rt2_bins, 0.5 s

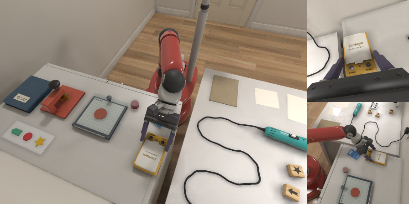R 683 156 838, 70 -3 -71, -4 -100 0, 84. Camera 891 242 1398, -54 -22 -81, -36 93 -2

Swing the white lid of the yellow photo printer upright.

0 128 128 128 128 128 128 72
